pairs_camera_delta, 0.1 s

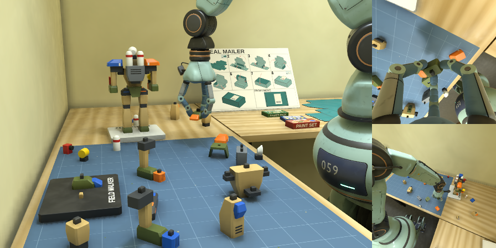R 39 -35 1073, 0 97 24, 99 -2 11, 30, tips 0 -24 146, 19 11 145, -20 11 146. Base. Camera 1099, 0 -97 -23

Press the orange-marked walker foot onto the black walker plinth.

position x=-4 y=+4 z=-62 rotation rx=-0.5 ry=-15.0 rz=-4.1 grip=-15 thumb thumb_x=+0 thumb_y=+10 thumb_z=-4 index index_x=-10 index_y=-6 index_z=-5 middle middle_x=+12 middle_y=-9 middle_z=-6 | base forward=+0 left=+0 turn_left=+0.0
